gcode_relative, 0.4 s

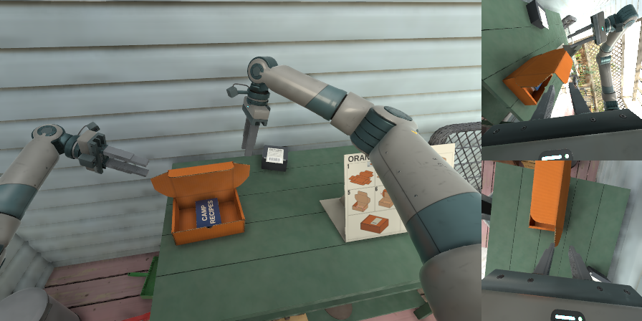R 720 -174 247, -3 17 -98, 100 -1 -4, 36. L 680 158 257, -29 -90 -33, -22 -27 94, 37. Base. Camera 143 -19 651, 78 -18 -61, -22 -97 0

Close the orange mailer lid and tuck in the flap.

T1 G91 G1 X-0.3 Y-0.2 Z0.2
T2 G91 G1 X15.0 Y2.3 Z-1.2 A20.6 B-20.8 C-24.9 S36.6
